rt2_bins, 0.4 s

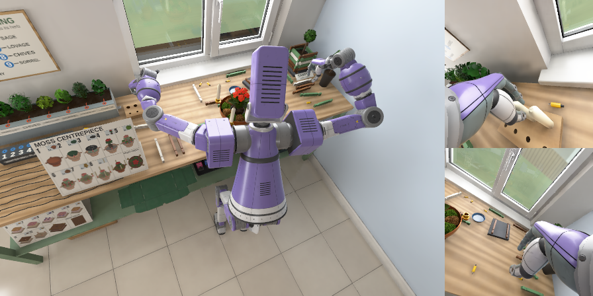R 423 -371 1156, 1 0 -100, 99 14 1, 22, tips 15 21 124, 15 73 125, 6 43 74, -10 40 66. L 605 566 909, 0 0 -100, -50 -86 0, 13, tips 15 -33 125, 24 -60 125, 6 -61 126, -10 -40 61. Base. Camera -457 326 1947, 51 -16 -84, -16 -98 9

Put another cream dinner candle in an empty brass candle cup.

0 128 128 128 128 128 128 197 128 128 128 128 128 128 128 128 128 128 128 128 128 128 137 128 128 128 255 128 128 128 128 128 128 128 128 128 128 127 125 128 128 128
